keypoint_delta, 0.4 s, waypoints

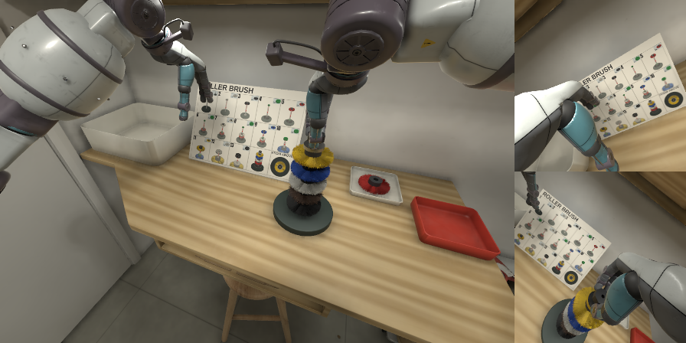R 129 218 420, 3 100 7, 22 -8 97, 30, tips 23 32 153, 34 81 154, 8 83 154. L -174 211 593, 0 100 0, -25 0 -97, 119, tips 22 14 152, 30 -130 154, 6 -130 154. Camera 1250, 0 60 80, 100 0 0

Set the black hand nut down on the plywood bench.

R508499501513500515460502482t499515496i499494499m500491497 L500500500
